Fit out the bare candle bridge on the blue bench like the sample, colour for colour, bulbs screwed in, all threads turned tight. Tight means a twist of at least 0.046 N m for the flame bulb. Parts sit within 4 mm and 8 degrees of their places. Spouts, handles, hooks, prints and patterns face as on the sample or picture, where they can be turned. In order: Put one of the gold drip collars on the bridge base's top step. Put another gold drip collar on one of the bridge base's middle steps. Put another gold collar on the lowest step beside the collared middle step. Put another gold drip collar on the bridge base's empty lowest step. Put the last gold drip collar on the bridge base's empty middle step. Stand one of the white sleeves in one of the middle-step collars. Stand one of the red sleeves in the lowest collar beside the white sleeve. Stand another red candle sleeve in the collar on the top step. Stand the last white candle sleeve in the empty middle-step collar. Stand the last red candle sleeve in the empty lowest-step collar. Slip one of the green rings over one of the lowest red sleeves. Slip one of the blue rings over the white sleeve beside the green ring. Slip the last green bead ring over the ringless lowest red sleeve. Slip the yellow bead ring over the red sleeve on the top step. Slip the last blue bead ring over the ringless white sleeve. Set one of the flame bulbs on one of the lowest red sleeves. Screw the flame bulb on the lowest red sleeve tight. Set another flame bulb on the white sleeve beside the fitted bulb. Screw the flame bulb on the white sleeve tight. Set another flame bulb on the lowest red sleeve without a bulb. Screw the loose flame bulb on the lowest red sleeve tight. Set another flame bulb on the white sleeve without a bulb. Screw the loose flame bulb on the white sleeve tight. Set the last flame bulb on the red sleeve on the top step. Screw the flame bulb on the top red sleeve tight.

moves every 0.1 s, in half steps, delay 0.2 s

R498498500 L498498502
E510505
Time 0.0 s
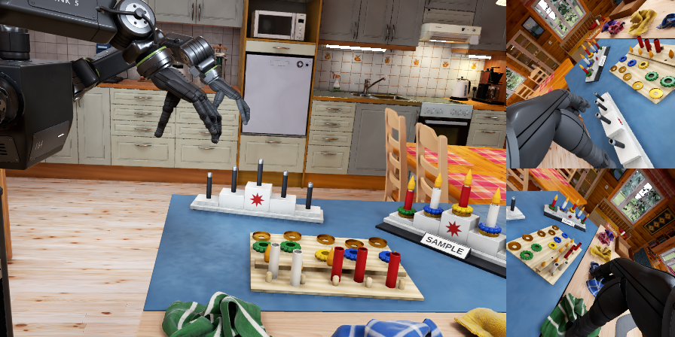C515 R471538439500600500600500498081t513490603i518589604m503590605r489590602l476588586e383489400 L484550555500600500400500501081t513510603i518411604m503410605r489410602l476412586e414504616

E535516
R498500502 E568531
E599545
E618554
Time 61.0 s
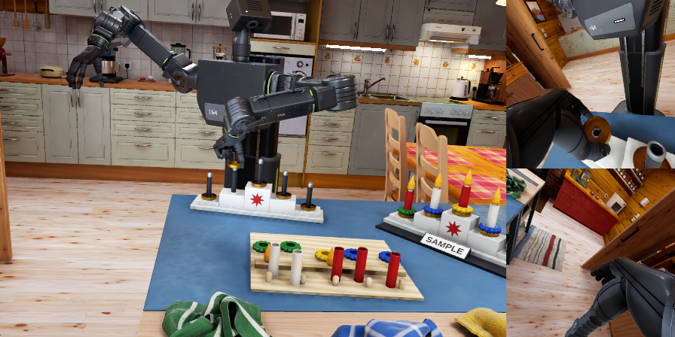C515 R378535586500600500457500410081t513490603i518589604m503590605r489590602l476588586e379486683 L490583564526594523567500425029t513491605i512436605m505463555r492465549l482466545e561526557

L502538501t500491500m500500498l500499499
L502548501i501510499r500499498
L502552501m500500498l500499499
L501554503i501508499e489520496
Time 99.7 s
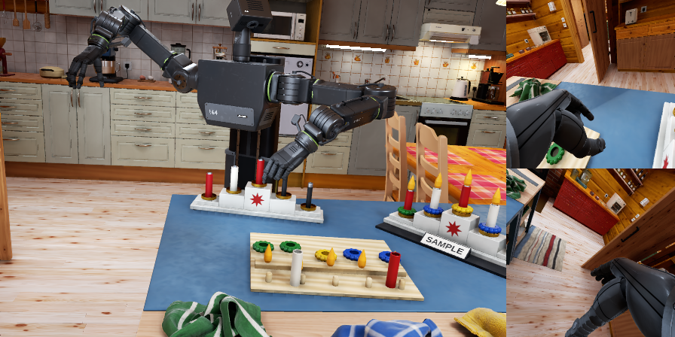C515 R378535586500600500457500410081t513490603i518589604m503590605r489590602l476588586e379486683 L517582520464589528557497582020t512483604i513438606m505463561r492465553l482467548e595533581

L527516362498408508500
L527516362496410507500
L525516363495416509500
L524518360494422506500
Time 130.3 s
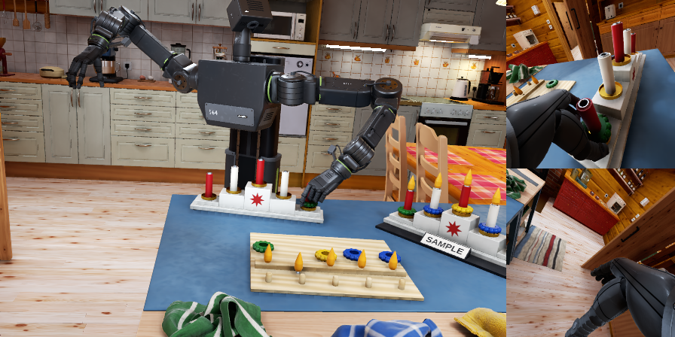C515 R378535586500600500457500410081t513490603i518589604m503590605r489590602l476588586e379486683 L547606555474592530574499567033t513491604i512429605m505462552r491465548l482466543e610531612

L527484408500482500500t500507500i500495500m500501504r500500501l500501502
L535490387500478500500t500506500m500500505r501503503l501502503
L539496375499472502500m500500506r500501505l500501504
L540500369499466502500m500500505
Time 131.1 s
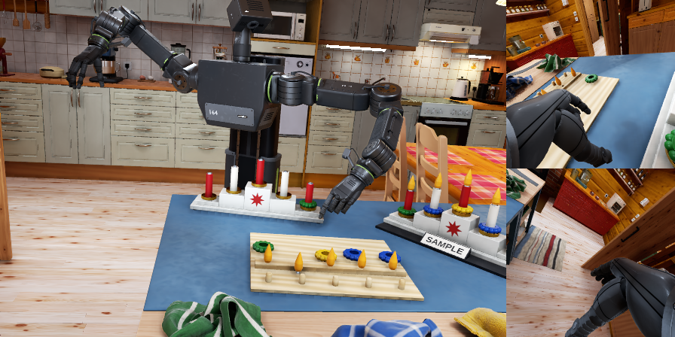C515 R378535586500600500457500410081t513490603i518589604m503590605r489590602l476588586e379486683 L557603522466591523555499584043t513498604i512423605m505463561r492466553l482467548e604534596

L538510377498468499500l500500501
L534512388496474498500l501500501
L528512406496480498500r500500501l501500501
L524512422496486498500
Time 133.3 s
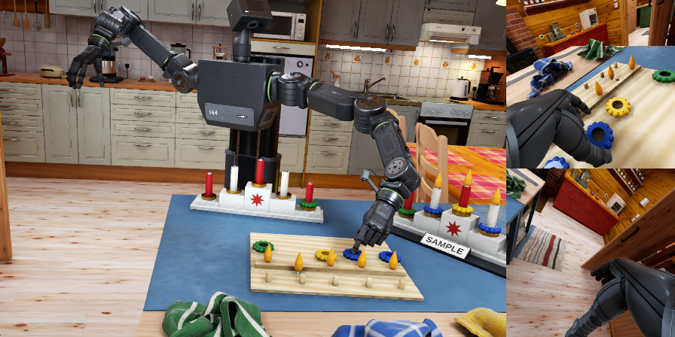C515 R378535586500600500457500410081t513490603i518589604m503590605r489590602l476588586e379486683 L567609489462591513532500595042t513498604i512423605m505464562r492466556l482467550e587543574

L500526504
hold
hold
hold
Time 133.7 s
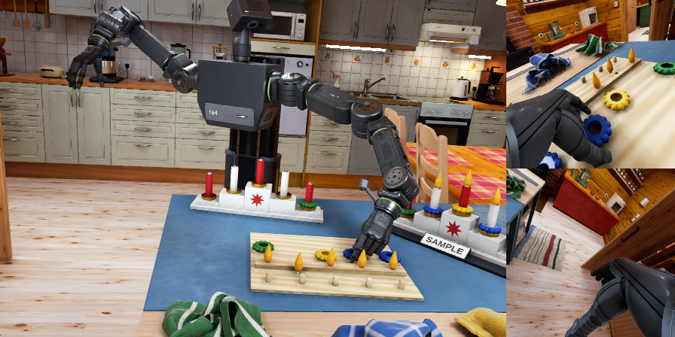C515 R378535586500600500457500410081t513490603i518589604m503590605r489590602l476588586e379486683 L567614489462591513532500595042t513498604i512423605m505464562r492466556l482467550e586545573

L499500502t499500500
hold
Lt499498500i500502500
Lt499492500i500508500
Lt499489500i500512500
Lt499488500i500512500
Lt499489500i500506500
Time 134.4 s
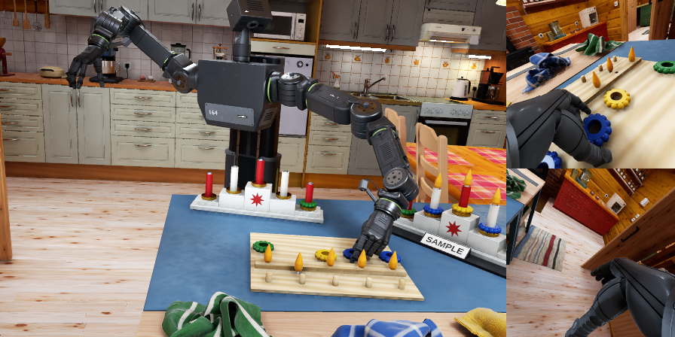C515 R378535586500600500457500410081t513490603i518589604m503590605r489590602l476588586e379486683 L567614490462591513532500595041t513498604i513424605m505464562r492466556l482467550e586545573

Lt499501500i500501500
Lt500497500i501505500m500500499r500500499
Lt500493499i501509499m500500497r500500497l500500498
L498498504
L497484505t499491499i500510499m500500497l501500498e510500508
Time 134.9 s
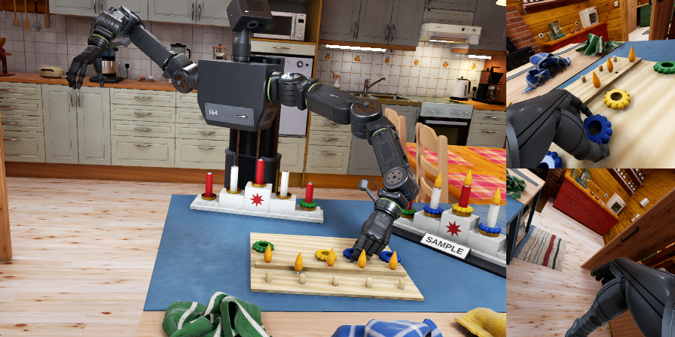C515 R378535586500600500457500410081t513490603i518589604m503590605r489590602l476588586e379486683 L567614489462592513532500595032t514492605i513431605m505464561r492466555l482467549e586545573

L494468511500502500500t499490499i500510499m500500497r500500498l501500498e519492515
L484450530500506500500r500500498
L469440556500510500500t501490499i501510499m500500497r500500498l500500498
L454432584499514502500
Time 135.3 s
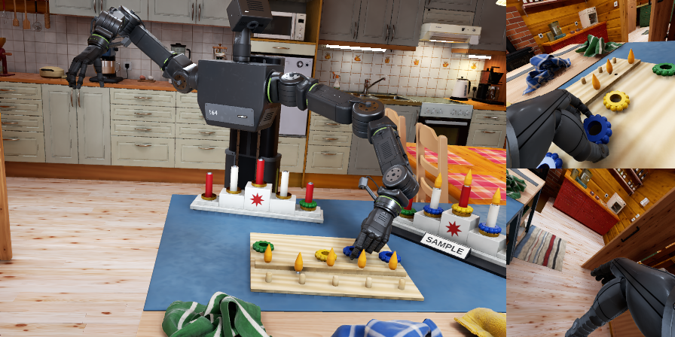C515 R378535586500600500457500410081t513490603i518589604m503590605r489590602l476588586e379486683 L566612490462592513532500595031t512492604i512432605m505464558r492466552l483467547e587545574

L443430604499518502500t501490500m500500497r500500498l500500498
L437428616499524502500
L432428620502528501500
L430430624502532501500m500499498r500499498l500499499
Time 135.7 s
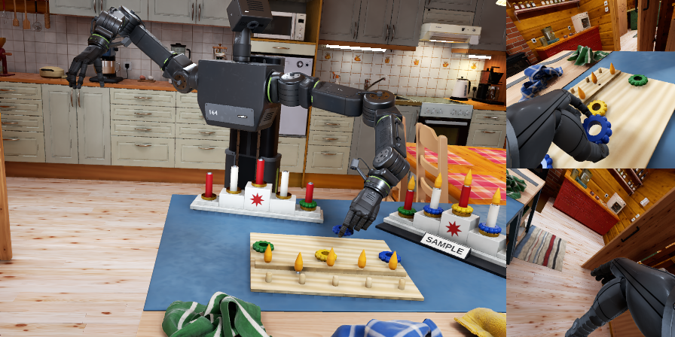C515 R378535586500600500457500410081t513490603i518589604m503590605r489590602l476588586e379486683 L560602502463592515539500592031t513492604i512432605m505464555r492467550l482467545e596538583

L430432624502534501500
L430434624502536501500
L429434625502536501500
L429436625502534501500
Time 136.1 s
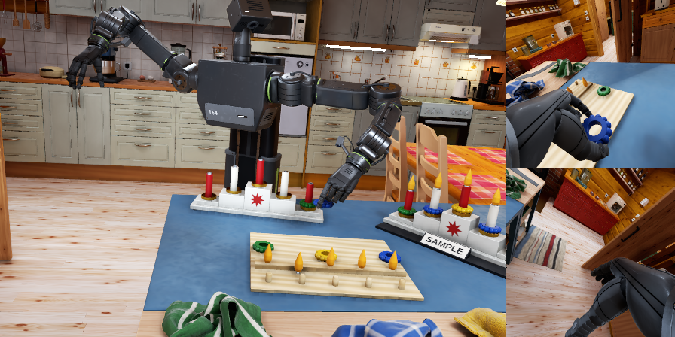C515 R378535586500600500457500410081t513490603i518589604m503590605r489590602l476588586e379486683 L548591523467592522555500583032t513492605i512432605m505463553r492466548l482466544e605532598

L431442626502530501500t501490499m500499500r499499499l500499499
L434450621502526501500
L438460614502522501500e515492544
L445474600502518501500
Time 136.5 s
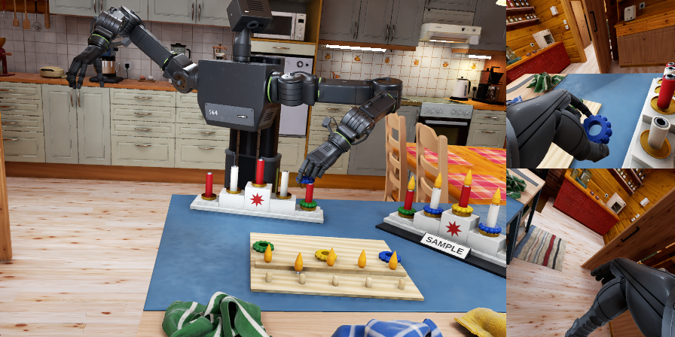C515 R378535586500600500457500410081t513490603i518589604m503590605r489590602l476588586e379486683 L537581542471592527568500573032t513491604i512432605m505462553r491465547l482465543e608528606

L454488584502514501500
L466504561
L479514539502506501500
L489514521
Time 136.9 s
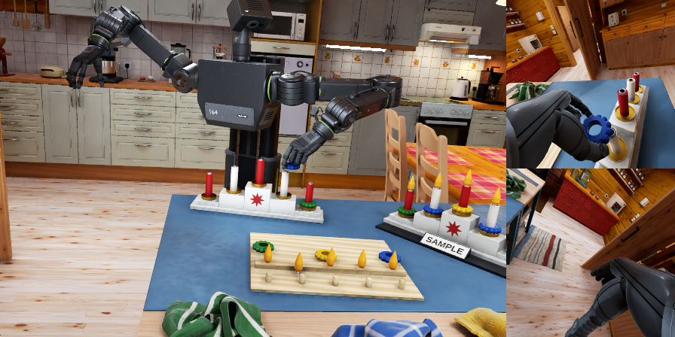C515 R378535586500600500457500410081t513490603i518589604m503590605r489590602l476588586e379486683 L530579555473592529573500568032t513491604i512432605m505462553r491465547l482465543e609527610

hold
L499502506501502503500
L500500504
hold
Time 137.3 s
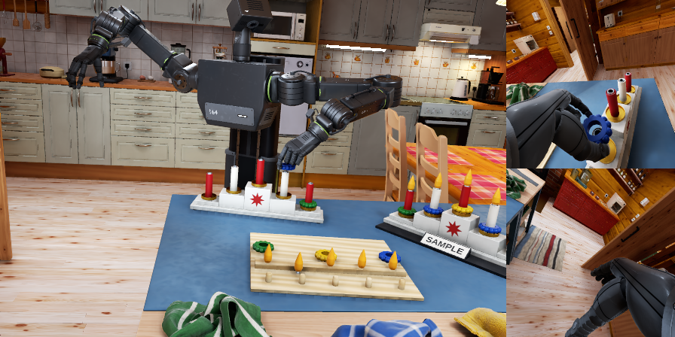C515 R378535586500600500457500410081t513490603i518589604m503590605r489590602l476588586e379486682 L528581558473592530574500567032t513491604i512432605m505462553r491465547l482465543e610527611

L501500503500500500500
hold
L500502500
L498506499499500497500
L497508501
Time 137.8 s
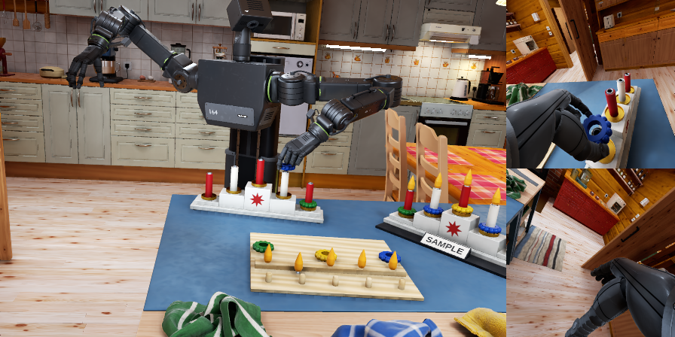C515 R378535586500600500457500410081t513490603i518589604m503590605r489590602l476588586e379486683 L528581558473591530575500566032t513491604i512432605m505462553r491465547l482465543e610527611

L497508501
L499508502
L499508502
L501508503
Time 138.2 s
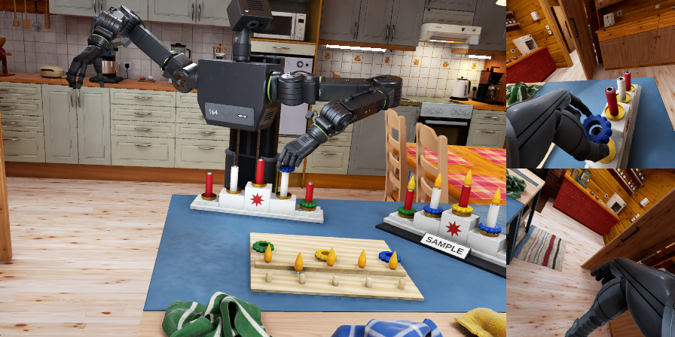C515 R378535586500600500457500410081t513490603i518589604m503590605r489590602l476588586e379486683 L528582558474592530575499566032t513491604i512432605m505462553r491465547l482465543e609527610

L501508503
hold
hold
hold
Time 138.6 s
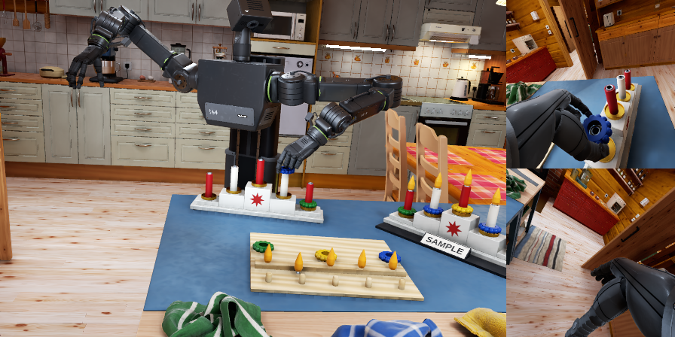C515 R378535586500600500457500410081t513490603i518589604m503590605r489590602l476588586e379486683 L528584558474592530575499566032t513491604i512432605m505462553r491465547l482465543e609527610

hold
L499508502
L499520502
L499536502
L501548503
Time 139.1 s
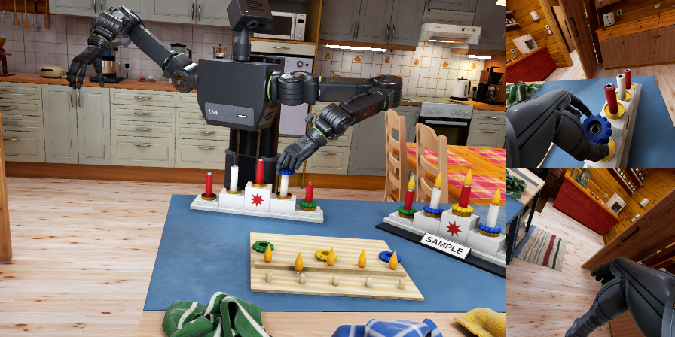C515 R378535586500600500457500410081t513490603i518589604m503590605r489590602l476588586e379486683 L528584558474592530575499566032t513491604i512432605m505462553r491465547l482465543e609527610

L501556503
L501558503
L501554503
L501546503
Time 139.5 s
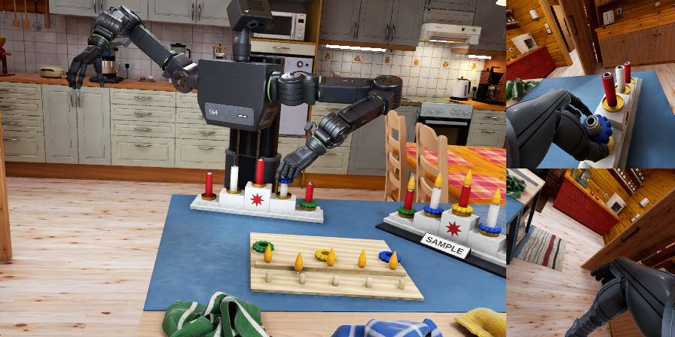C515 R378535586500600500457500410081t513490603i518589604m503590605r489590602l476588586e379486683 L528592558474592530575499566032t513491604i512432605m505462553r491465547l482465543e609528608

L501534503
L501522503
L500512500
hold
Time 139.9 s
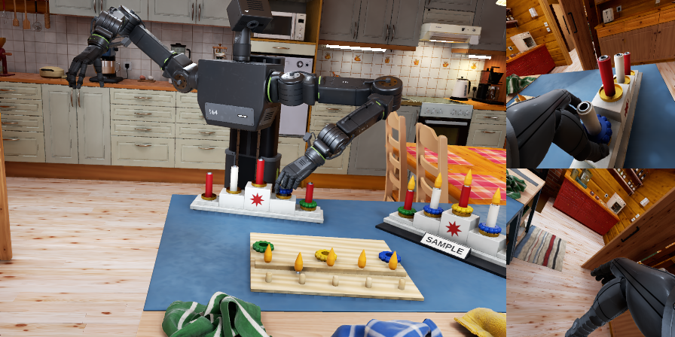C515 R378535586500600500457500410081t513490603i518589604m503590605r489590602l476588586e379486683 L528599558474592530575499566032t513491604i512432605m505462553r491465547l482465543e608529605

hold
hold
hold
L501496503t500495500i500505500
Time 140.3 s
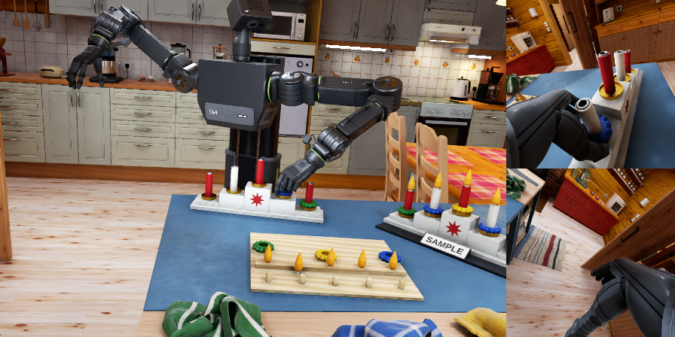C515 R378535586500600500457500410081t513490603i518589604m503590605r489590602l476588586e379486683 L528600558474592530575499566032t513491604i512432605m505462553r491465547l482465543e608529604

L501492503t499500500i500501500
L501480503t500501500i500499500
L499462502t500502500i500498500
L497436496t500502500i500498500
L495410488t500503500i500497500
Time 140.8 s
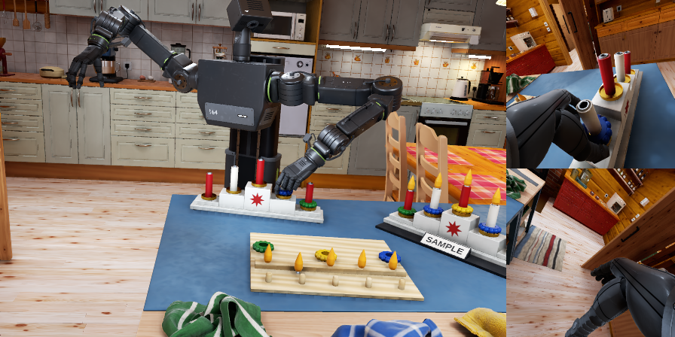C515 R378535586500600500457500410081t513490603i518589604m503590605r489590602l476588586e379486683 L528598558474592530575499566035t513493604i512431605m505462553r491465547l482465543e608529605

L491394466t500505500i500493500m500501503r500501503l500500502
L485392440m500502506l500501503
L477422405m500502506r501502504l500502505
L469460381t500501500m500501506r500500505
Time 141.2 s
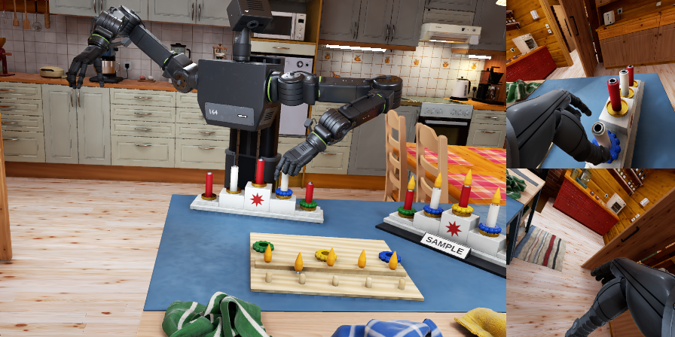C515 R378535586500600500457500410081t513490603i518589604m503590605r489590602l476588586e379486683 L527585555474592530575499566040t513497604i512426605m505462554r491465548l482465544e608528607

L465504367m500500504r500500504l500500502
L465536364l501500501
L467560368499498502500m500499502r500500502l501500501
L468574371
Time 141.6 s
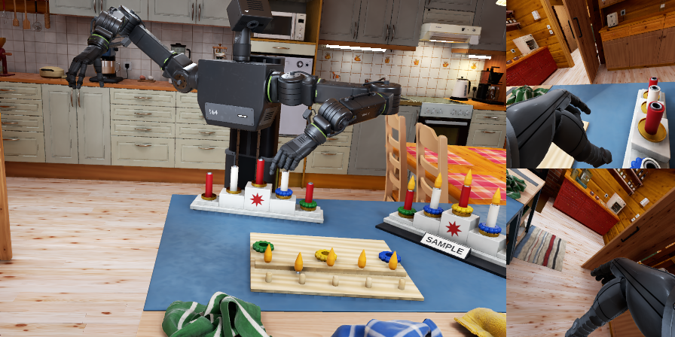C515 R378535586500600500457500410081t513490603i518589604m503590605r489590602l476588586e379486683 L522580534474591531575499566043t513499604i512423605m505464561r492466554l482467548e601533590

L469582374l500500501
L468586375l500500501e405546407
L468584383l500500501
L473578392
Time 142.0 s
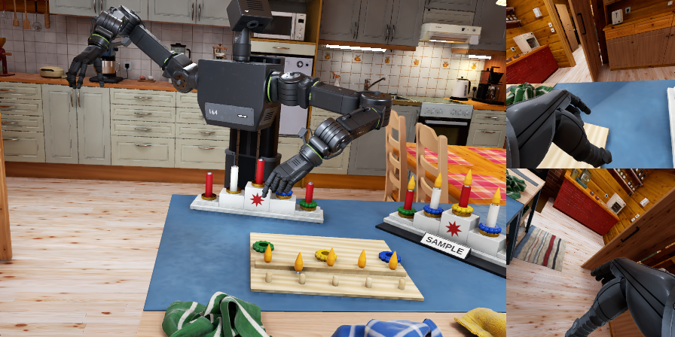C515 R378535586500600500457500410081t513490603i518589604m503590605r489590602l476588586e379486683 L517592514473591532575499566043t513499604i512423605m505463562r492466555l482467549e589540575

L477570408
L481560426
L487550445
L491538463
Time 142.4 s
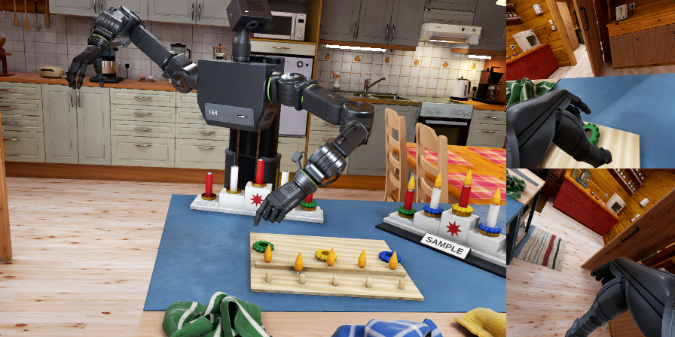C515 R378535586500600500457500410081t513490603i518589604m503590605r489590602l476588586e379486683 L513603498473591531575500566043t513499604i512423605m505463563r492466555l482467550e574547564

L495526479
hold
hold
hold
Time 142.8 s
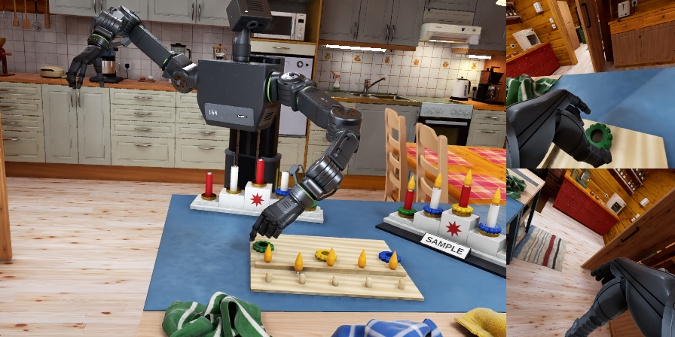C515 R378535586500600500457500410081t513490603i518589604m503590605r489590602l476588586e379486683 L512607493473591531575500567043t513499604i512423605m505463563r492466555l482467550e567550561

hold
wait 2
L501514503
L501530503
L501538503
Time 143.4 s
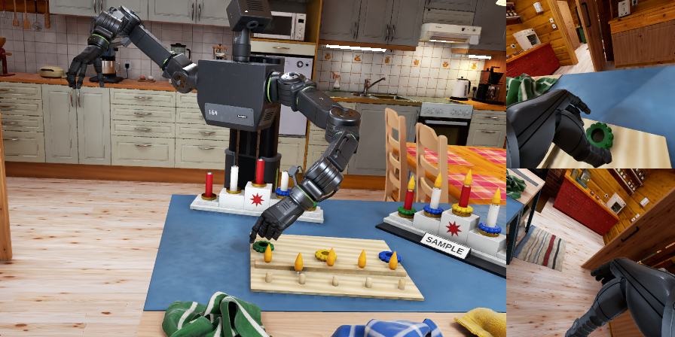C515 R378535586500600500457500410081t513490603i518589604m503590605r489590602l476588586e379486683 L512608493473591530574500567043t513499604i512423605m505463563r492466555l482467550e566551561

L501536503
L501524503
hold
hold
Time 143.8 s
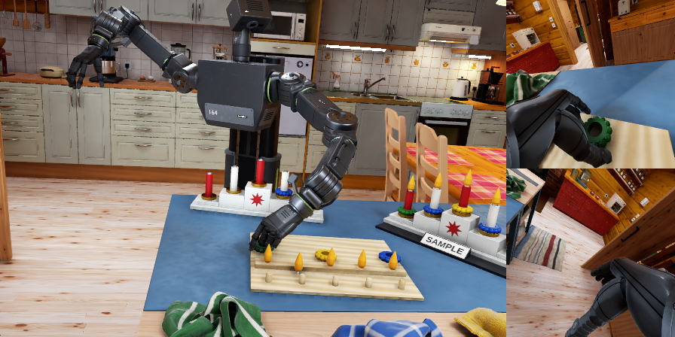C515 R378535586500600500457500410081t513490603i518589604m503590605r489590602l476588586e379486683 L512613493473591530575500567043t513499604i512423605m505463563r492466555l482467550e565553561

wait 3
Lt500495500i501506500
Lt500489500i501511500
Li500512500
Lt500489500i500510500
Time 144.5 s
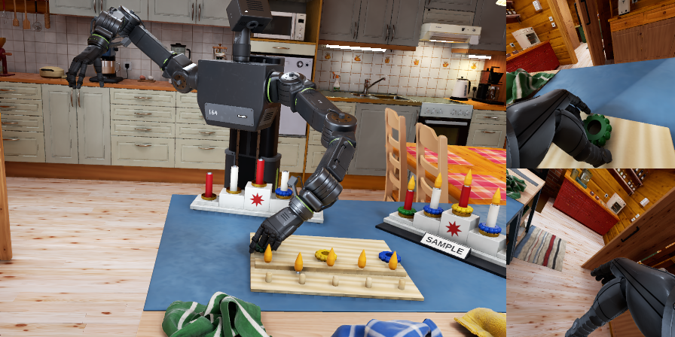C515 R378535586500600500457500410081t513490603i518589604m503590605r489590602l476588586e379486683 L512614493473591530574500567041t513498604i513425605m505463563r492466555l482467550e564554561

Lt499499500i500501500
Lt499498500i500505500m500500499
Lt500493500i501509499m500500497r500500498l500500498
Ll501500498
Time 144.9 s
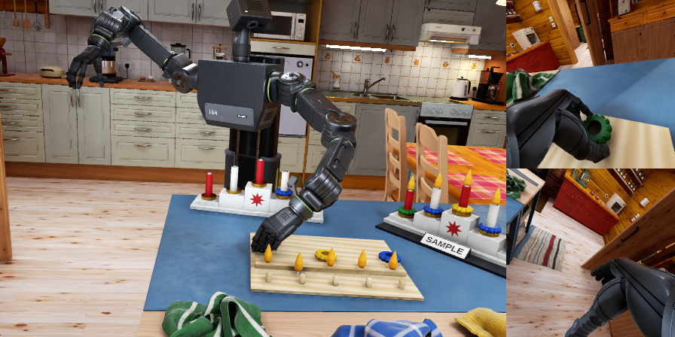C515 R378535586500600500457500410081t513490603i518589604m503590605r489590602l476588586e379486683 L512614493473591530574500567033t514493605i513432605m505463561r492466554l482467549e564554561

L501492503500502500500t500491499i501510499m500500497r500500497
L500476504500506500500t499491499m500500497l501499498
L490458518500514500500
L476446544500524500500t499490499m500500497r500500498l500500498
L459442575500536500500e533470507
L443442601500550500500t501491500m500500498r500500498l500500498e530470507
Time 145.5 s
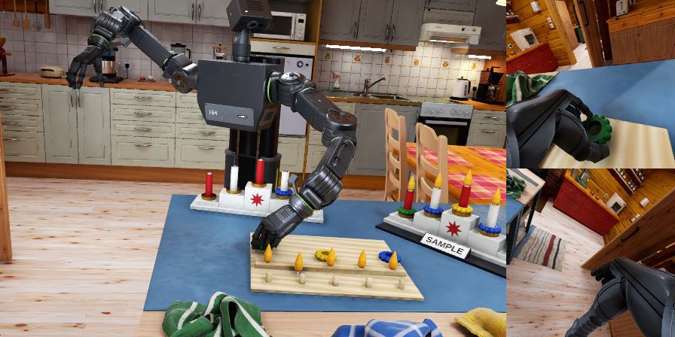C515 R378535586500600500457500410081t513490603i518589604m503590605r489590602l476588586e379486683 L511611494474591531577500564032t513492604i513433605m505463557r492466552l483466547e566552561

L433442618502564501500m500500498r500500498e515476501
L428442627502576501500e498480495
L426444631502588501500m500500498r500499498l500499498e478484486
L426444631502596501500e461484479
